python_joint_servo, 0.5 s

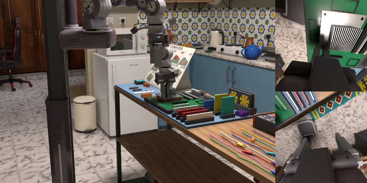R joints 39 12 36 113 0 20 -39, 291 -379 296, 0 0 -100, 0 -100 0, 94. L joints -36 73 14 77 0 15 136, 400 -58 68, 0 0 -100, 98 19 0, 13. Torso joints 922. Base. Camera 39 -1748 512, 12 96 -24, 99 -13 -1
right.servo_j([0.688, 0.206, 0.621, 1.968, 0.000, 0.348, -0.688])
right.gripper.move(0.094)
left.servo_j([-0.627, 1.277, 0.247, 1.350, 0.004, 0.263, 2.381])
left.gripper.move(0.013)
torso.move(0.922)
base.move(0.000, 0.000, 0.000)

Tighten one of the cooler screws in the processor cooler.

left.servo_j([-0.625, 1.273, 0.254, 1.343, 0.002, 0.270, 2.867])
left.gripper.move(0.000)
